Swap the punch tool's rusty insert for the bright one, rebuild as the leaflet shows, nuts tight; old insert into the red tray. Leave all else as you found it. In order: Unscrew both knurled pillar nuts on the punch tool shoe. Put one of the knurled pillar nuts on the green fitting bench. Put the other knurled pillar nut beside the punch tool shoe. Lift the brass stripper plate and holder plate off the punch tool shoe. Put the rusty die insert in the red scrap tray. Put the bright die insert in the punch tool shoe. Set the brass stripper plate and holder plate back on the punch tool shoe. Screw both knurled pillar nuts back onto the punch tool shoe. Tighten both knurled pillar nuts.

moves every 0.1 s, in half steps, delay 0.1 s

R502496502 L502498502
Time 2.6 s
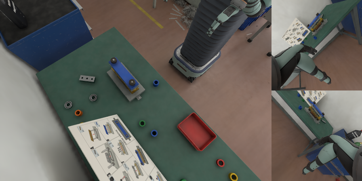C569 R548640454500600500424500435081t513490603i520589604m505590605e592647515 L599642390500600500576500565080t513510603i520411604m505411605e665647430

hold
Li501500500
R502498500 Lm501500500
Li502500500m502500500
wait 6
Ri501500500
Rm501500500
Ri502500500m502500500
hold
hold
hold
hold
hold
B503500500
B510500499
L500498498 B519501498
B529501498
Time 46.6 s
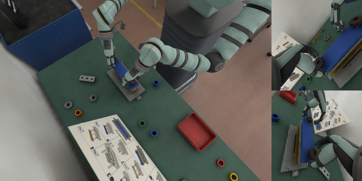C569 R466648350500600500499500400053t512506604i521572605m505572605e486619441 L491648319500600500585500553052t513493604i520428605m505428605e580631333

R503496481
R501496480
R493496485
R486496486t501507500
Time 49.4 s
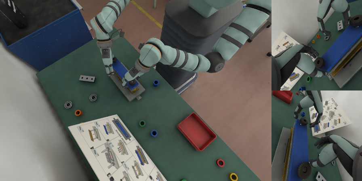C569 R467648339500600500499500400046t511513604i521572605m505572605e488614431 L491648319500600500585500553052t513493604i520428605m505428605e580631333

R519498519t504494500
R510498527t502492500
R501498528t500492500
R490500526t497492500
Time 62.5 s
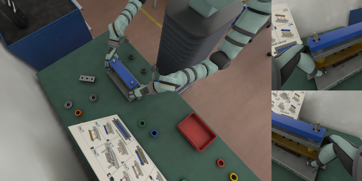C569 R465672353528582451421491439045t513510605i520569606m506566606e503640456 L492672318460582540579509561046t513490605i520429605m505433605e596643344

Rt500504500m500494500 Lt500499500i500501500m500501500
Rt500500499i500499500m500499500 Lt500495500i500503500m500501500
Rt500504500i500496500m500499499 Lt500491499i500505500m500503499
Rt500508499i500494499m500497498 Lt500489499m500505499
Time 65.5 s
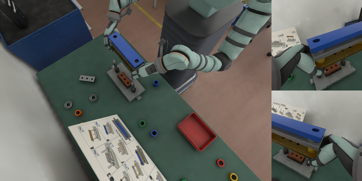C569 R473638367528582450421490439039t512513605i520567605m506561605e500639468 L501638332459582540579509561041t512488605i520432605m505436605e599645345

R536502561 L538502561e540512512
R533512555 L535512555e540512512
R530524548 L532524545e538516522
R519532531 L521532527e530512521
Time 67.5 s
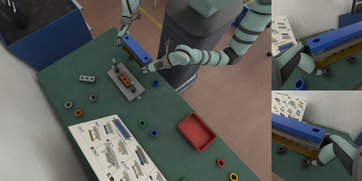C569 R482663382530582451421492439039t512512605i520567605m504561605e516646485 L510663347461583541579507561041t513488605i519432605m505436605e616650354

R503540504 L504538501
R503528504 L504528501
R503520504 L504520499
R503516504 L504516499
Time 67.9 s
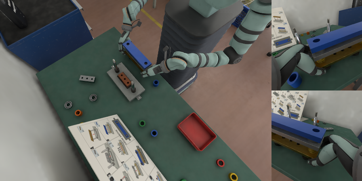C569 R483675382531582452421494439039t512512605i520567605m504561605e519647485 L510675347462583541579506561041t513488605i519432605m505436605e618650355

R502512502 L504512501
R500508502 L504508501
R500500502 L504502499
R503496504
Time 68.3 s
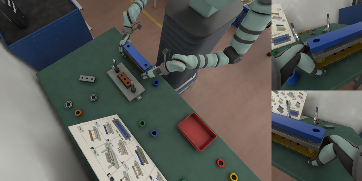C569 R483679382531582451421494439039t512512605i520567605m504561605e519647485 L510678347462583541579506561041t513488605i519432605m505436605e618650356

hold
hold
R502500500t501508499i500494500m501498500 L500500502t502491499i500504500m500504499
R502498500t500503500i500498500m500499500 L500498502t501497500i500501500m500501500
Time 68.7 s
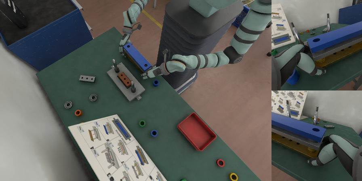C569 R483679382531582451421494439038t513513605i520567605m505560605e519647485 L510678347462583541579507561040t513487605i519432605m505436605e618650356

Rt500499500i500501500m500501500 Lt500501500i500499500m500499500
R500494502t500498500i500501500m500502500 L502496502t500502500i500499500m500498500
R497494509498500502500t500498500i500502500m500503500 L504496497498500502500t500502500i500498500m500498500
R492492515497502507500t500498500i500502500m500503500 L507496495499500506500t500502500i500497500m500497500
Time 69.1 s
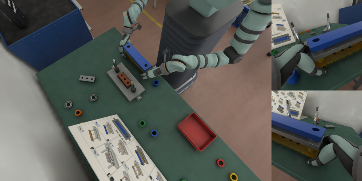C569 R483679382531582452421494439041t513511605i520569605m505562605e519647485 L510679347462583541579506561043t513489605i519431605m505435606e618650356

R488486524t500495500i500505500m500507500 L509496494t500506500i500494500m500493500
R484478527t500493500i500507500m500513499 L507492495t500507500i500494500m500490500
R487462518i500505500m500510500 L503482495i500497500
R492444511i500501500 L503472495m500497500
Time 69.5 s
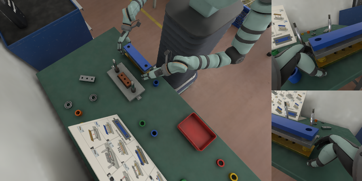C569 R480675387528582450420491440056t512506605i520575605m505573605e517645490 L511677345460582541579509561057t513495605i520424606m505426606e620650355

R491426518m501501500 L504454497i500501500
R484412529 L504436497
R483412533e470476525 L506426497
R485420531500500500500 L504424499
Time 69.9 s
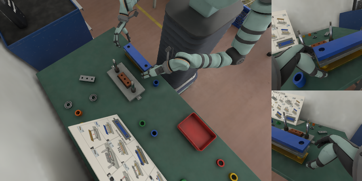C569 R476659392528582450420491440059t512503605i520575605m506575605e511641494 L512667344460582540579509561059t513497605i520425606m505425606e619649352

R488438524 L502434500
R492458515 L502446498500502500500
R497478507 L500448498498502500500
L493446497495500497500
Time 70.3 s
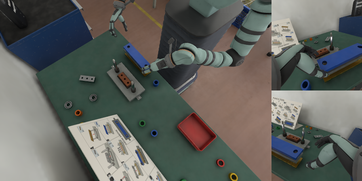C569 R474647396528582450420491440059t512503605i520575605m506575605e507637497 L512653344460582540579509560059t513497605i520425606m505425606e615648349

L470462493488498488500
L448486490481498481500
L435502488478498477500
L431512487476498476500
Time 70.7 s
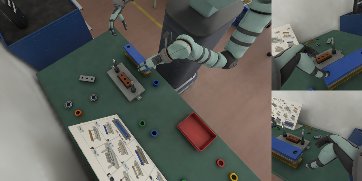C569 R474647396528582450420491440059t512503605i520575605m506575605e507637497 L504648342469590531580507560059t513497605i520425606m505425606e599644344

L433514489476498476500e416458471
L435514488474498476500e417450465
L435516486474498476500e416442469
L435524488476498476500e419434473
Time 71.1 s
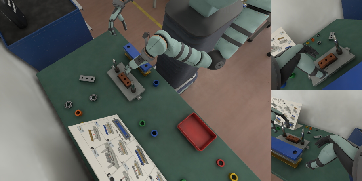C569 R474647396528582450420491440059t512503605i520575605m506575605e507637498 L489652338487598513580503560059t513497605i520425606m505425606e580634338

L449546488481498481500e440446481
L468566491488500488500e465472500
L487562496e485494509
L500548498498500500500e499504506
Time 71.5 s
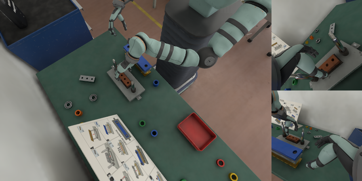C569 R473647396528582450420491440059t512503605i520575605m506575605e507637498 L479664336501600500579499561059t513497605i520425606m505425606e571626337

L504526499
hold
R502496500
hold
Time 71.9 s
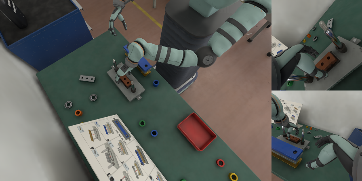C569 R474647396528582450420491440059t512503605i520575605m506575605e507637498 L479669336500600500579500561059t513497605i520425606m505425606e571627338

hold
hold
R504498499 L504498499
R504498497
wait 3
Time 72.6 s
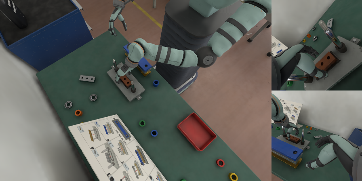C569 R474647396528582450420491440059t512503605i520575605m506575605e507637497 L479669336500600500579500561059t513497605i520425606m505425606e571627338

L504508499t500498500i500504500m500505500
L504520499
L502520500i500504500m500505500
L502512500t500498500i500504500m500505500
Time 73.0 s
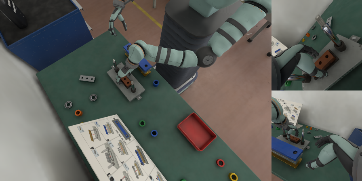C569 R474647396528582450420491440059t512503605i520575605m506575605e507637497 L479673335500600500579500561054t513495605i520429606m505430606e572628338

L502504500i500504500m500505500
Lt500498500i500504500m500506500
Li500505500m500506500
Lt500498500i501505500m500506500
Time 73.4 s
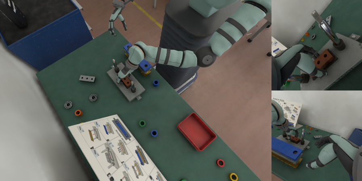C569 R474647396528582450420491440059t512503605i520575605m506575605e507637497 L479674335500600500579500561046t513494605i519434606m505436606e572628338

Lt500498500i501505500m501506500
Lt500497500i500505500m501506500
Lt500497499i500506499m500501499
Lt500497500i500506500
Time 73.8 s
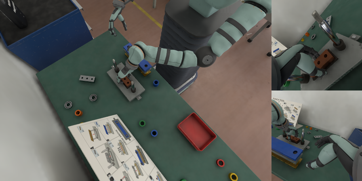C569 R474647396528582450420491440059t512503605i520575605m506575605e507637497 L479673335500600500579500561038t513491605i520440605m506440606e571628338

Lt499495500i500501500
Lt499494500
Lt500494500
Lt500494500
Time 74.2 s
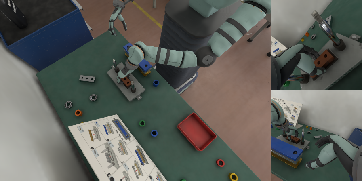C569 R474647396528582450420491440059t512503605i520575605m506575605e507637497 L479674335500600500579500561033t513485605i520440606m505439605e572628338

Lt500494500
Lt500493499i499505499m500504499
Lt502480494i498512497m500510497
Lt503468488i498518495m499516494
L502496500502500500500t504466486i498520494m499517493
L502494498509500490500t504465485i498520493m499518492
L500492498513500482500m500518493
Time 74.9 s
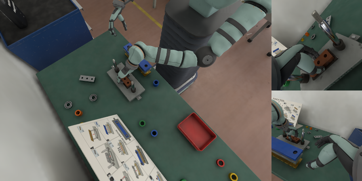C569 R474647396528582450420491440059t512503605i520575605m506575605e507637497 L479674335500600500579500561028t513481604i520441605m505441605e572628338

L499490496517500477500
L499488496517500477500
L500486500515500481500
L502486500514500486500
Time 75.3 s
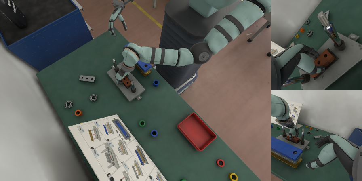C569 R473647396528582450420491440059t512503605i520575605m506575605e507637497 L478673335518598513577478560027t513481605i520441605m506441605e563621340

L504484499507500493500
L504480501498500500500
L504474501491500510500
L506470501486500516500
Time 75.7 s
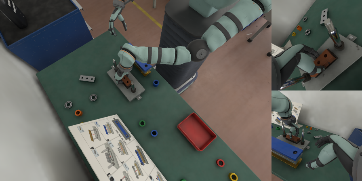C569 R474647396528582450420491440059t512503605i520575605m506575605e507637497 L479670335521596516576474559027t513481605i520441605m506441605e563621340

L504456501492500513500
L504442499
L502420500500500500500e490470477
L502400500e487456468
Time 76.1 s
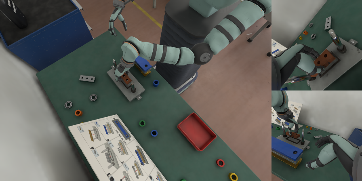C569 R474647396528582450420491440059t512503605i520575605m506575605e507637497 L479660335514598511578482560027t513481605i520441605m506441605e565620336

L506392497e488458474
L515394491500500500500
L536410474498500500500
L558432456498500502500
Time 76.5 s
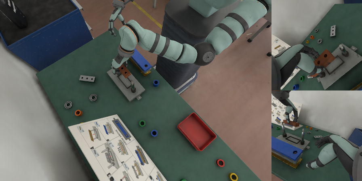C569 R474647396528582450420491440059t512503605i520575605m506575605e507637497 L481638334513599511578483560027t513481605i520441605m506441605e564614330

L575468441498500502500
L585498435496500503500
L584514433496500503500
L584520433498500502500
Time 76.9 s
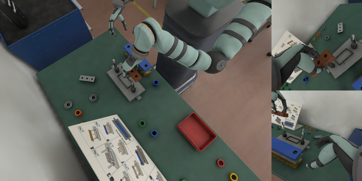C569 R474647396528582450420491440059t512503605i520575605m506575605e507637497 L497634321510599508579487560027t513481605i520441605m506441605e580619322

L585522435498500502500
L583520438496500503500
L583520438496498503500
L583520436496498503500
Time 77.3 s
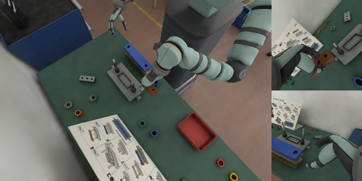C569 R474647396528582450420491440059t512503605i520575605m506575605e507637497 L515639306508600506579490561027t513481605i520441605m506441605e601624316

L583518436496500503500
L583518438
L583520438498500502500
L581520438496500503500
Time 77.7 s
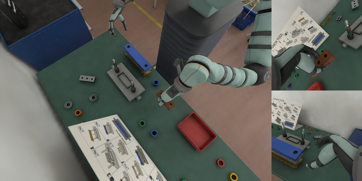C569 R474647396528582450420491440059t512503605i520575605m506575605e507637497 L533645292506600505579493561027t513481605i520441605m506441605e621624315

L581518438496498503500e573500512
L583518438496498503500
L581518438496500503500
L579518440496500503500
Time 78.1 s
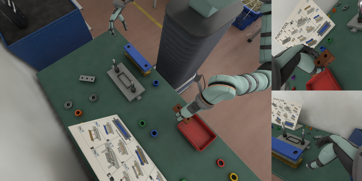C569 R474647396528582450420491440059t512503605i520575605m506575605e507637497 L549650279503600503579496562027t513481605i520441605m506441605e633624317

L578522443496500503500
L570526446496500503500
L545532466
L518536489498498500500
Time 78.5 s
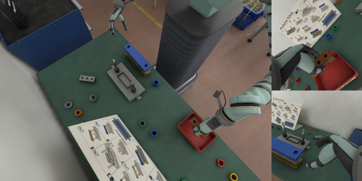C569 R474647396528582450420491440059t512503605i520575605m506575605e507637497 L567657265500600501579499561027t513481604i520441605m506441605e645622321

L502522502
hold
hold
L501492504
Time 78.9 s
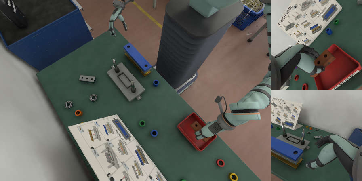C569 R474647396528582450420491440059t512503605i520575605m506575605e507637497 L568662264500600500578500562027t513481604i520441605m506441605e645624322

Le497506505
hold
L501506506
L505530507
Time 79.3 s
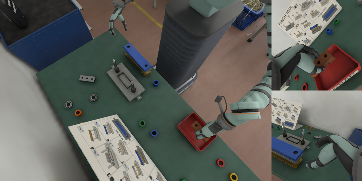C569 R474647396528582450420491440059t512503605i520575605m506575605e507637497 L568662264500600500578500562027t513481604i520441605m506441605e644625323

L505546507
L503552506
L503546504
L501532504
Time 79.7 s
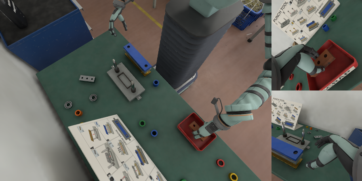C569 R474647396528582450420491440059t512503605i520575605m506575605e507637497 L569674265500600500578500562027t513481604i520441605m506441605e643629326

L501516504
hold
R501498504 Lt505465485i497519494m498519492
hold
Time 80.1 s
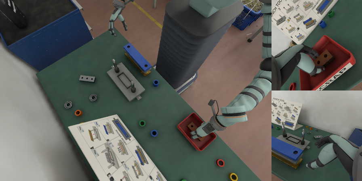C569 R474647396528582450420491440059t512503605i520575605m506575605e507637497 L569678265500600500578500562027t513481604i520441605m506441605e642630327

hold
hold
hold
L498494502
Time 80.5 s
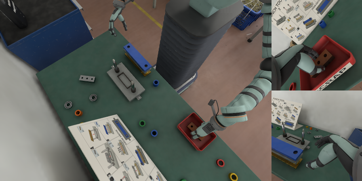C569 R474647396528582450420491440059t512503605i520575605m506575605e507637497 L569678265500600500578500562027t514481605i519441605m504442605e642630327

hold
hold
hold
R494476501502498502500i500499500m500499500 Lt501481495i500510498m500509497
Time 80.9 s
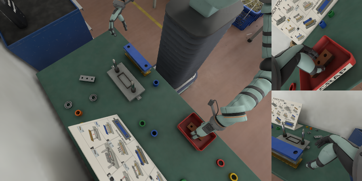C569 R474647396528582450420491440059t512503605i520575605m506575605e507637497 L568678265500600500578500562027t515481605i519441605m504442605e642630327

R484460499505494505500t500504500i500497500m500497500 Lt499500500i500501500m500501500
R464478492510488511500t500501500i500499500m500499500 Lt500501500i500499500m500499500
R445506487515482516500t500501500i500498500m500499500 L500490502t500501500i499498500m500499500
R437518484517478517500i500501500m500501500 L500470502t500501500i500498500m500498500
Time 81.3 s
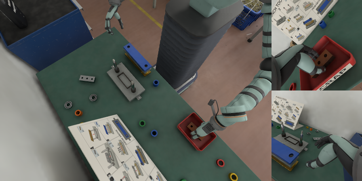C569 R466644394525588459427490432056t513505605i520573605m506574605e497631494 L568677265500600500578500562032t514484605i519439606m504440606e642630327

R435520484517478519500e455478461 L499448506500500502500t500501500i500497500m500497500
R435522484517478519500i500501500e461480458 L491432520503502504500t499507500i500492500m500492500
R437522484519476519500e462478454 L479426534505502505500t499511500i500488500m501487500
R437520484519478519500 L464440553510500511500t499511500i501489500m501488500
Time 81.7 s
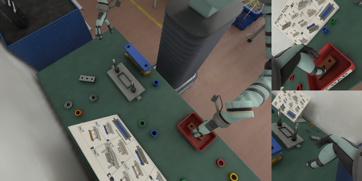C569 R451650390518595477442491419056t513505605i520574605m506574605e487626485 L566664269498600501579501562046t514490605i519431606m504432606e645627324

R439522484517478519500 L453464571514502512500i501494499
R439522484517478519500 L448476579514502514500t499503499e486518512
R439520484517478519500 L448480579514502514500e483524517
R449516486515482518500 L448482579514502514500
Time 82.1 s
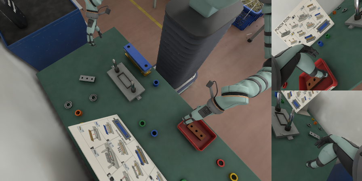C569 R437656387508599492458496409056t513505605i520574605m506574605e481620473 L554658285488599512579502561059t513497604i520425605m505425606e643630326

R460514490512486514500 L446482580515502516500
R473508494508490511500 L448482579515502516500
R483502497505494507500 L448480579514502514500
L446480580514502514500e465528522
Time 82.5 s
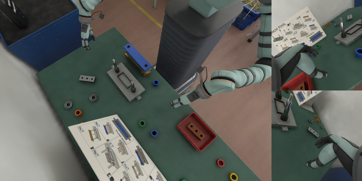C569 R429658385500600500466500406057t513505605i520574605m506574605e479618466 L542654303478595522580504560059t513497604i520425605m505425606e637634330

L448482577512502514500e462530527
L448482579513502516500e462528527
L448482579515502516500e460528527
L449484575514502514500e458526529
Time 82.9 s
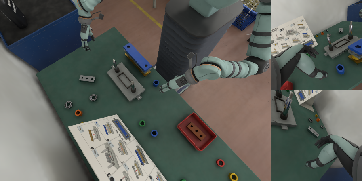C569 R429658385500600500466500406057t513505605i520574605m506574605e479618466 L529650321468589532580507560059t513497604i520425605m505425606e629641336

L451484573512502512500e458522531
L461486559510502511500e466516528
L473488543508502509500e475512520
L482492529505500507500
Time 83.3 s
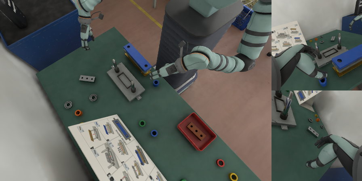C569 R429658385500600500466500406057t513505605i520574605m506574605e479617466 L520648334462584539580509560059t513497604i520425605m505425606e622645342

L491494518505500503500
L497496509
hold
hold
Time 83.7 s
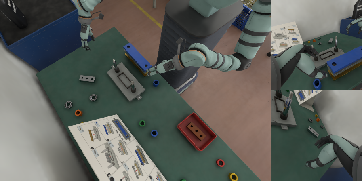C569 R429658385500600500466500406057t513505605i520574605m506574605e479617466 L518647337461582541580509560059t513497604i520425605m505425606e620646343

hold
L502496502
B504500505
B516499518
B531499535
B542499547
